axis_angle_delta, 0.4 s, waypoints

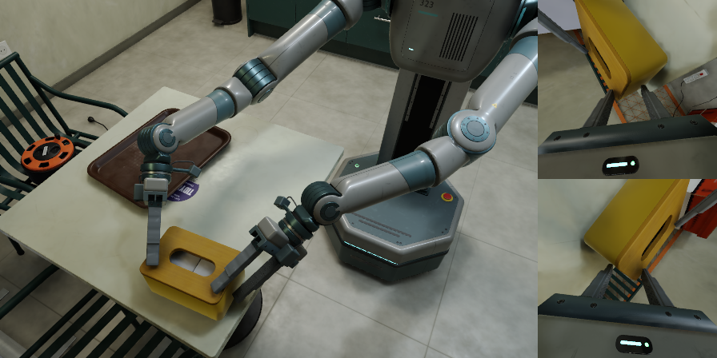R 961 -355 87, 73 38 -57, 34 52 78, 67. L 943 -173 82, 75 -42 -51, -37 37 -85, 62. Camera 1229 95 823, -59 -34 -73, -49 87 -2

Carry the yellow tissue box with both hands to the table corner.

right position: 0.0 1.0 -1.5; rotation: 0.97 0.02 0.24 2.0; gripper: 6.5
left position: -0.3 -1.1 -1.3; rotation: -0.93 -0.12 -0.34 1.9; gripper: 6.1
